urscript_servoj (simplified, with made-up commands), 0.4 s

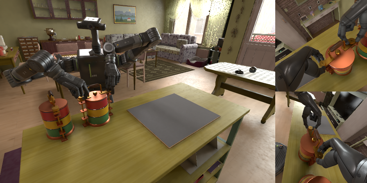R joints 102 43 -67 88 115 -83 -18, 510 -132 183, -20 7 -98, 33 95 0, 21, tips 15 29 125, 24 64 126, 6 66 126, -10 41 66, -21 39 60. L joints 142 25 -106 121 84 -73 111, 449 15 183, 4 -21 -98, -98 -17 0, 19, tips 15 -31 123, 23 -65 124, 6 -64 124, -10 -41 64, -22 -39 58. Torso joints 169. Base. Camera 1186 -70 508, -85 30 -43, 33 94 1
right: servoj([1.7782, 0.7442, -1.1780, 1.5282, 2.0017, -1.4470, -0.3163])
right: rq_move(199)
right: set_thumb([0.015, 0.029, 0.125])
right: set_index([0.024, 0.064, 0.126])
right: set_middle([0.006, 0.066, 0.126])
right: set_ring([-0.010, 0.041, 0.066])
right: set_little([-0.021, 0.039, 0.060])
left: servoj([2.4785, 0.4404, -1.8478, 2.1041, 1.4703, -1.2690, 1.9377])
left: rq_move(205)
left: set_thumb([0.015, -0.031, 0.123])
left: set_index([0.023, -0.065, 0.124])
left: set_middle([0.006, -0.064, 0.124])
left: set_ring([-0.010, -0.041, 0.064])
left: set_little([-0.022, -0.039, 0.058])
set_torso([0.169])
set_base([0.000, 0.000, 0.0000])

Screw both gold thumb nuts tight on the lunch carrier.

right: servoj([1.8106, 0.8567, -1.2296, 1.7617, 1.7702, -1.2695, 0.2119])
right: rq_move(249)
right: set_thumb([0.019, 0.062, 0.110])
right: set_index([0.021, 0.047, 0.120])
right: set_middle([0.005, 0.047, 0.117])
right: set_ring([-0.010, 0.041, 0.061])
right: set_little([-0.020, 0.039, 0.056])
left: servoj([2.4672, 0.4402, -1.8555, 2.1093, 1.4528, -1.2644, 1.9481])
left: rq_move(248)
left: set_thumb([0.020, -0.068, 0.105])
left: set_index([0.020, -0.045, 0.118])
left: set_middle([0.005, -0.047, 0.116])
left: set_ring([-0.010, -0.040, 0.060])
left: set_little([-0.021, -0.040, 0.055])
set_base([0.000, 0.000, -0.0003])
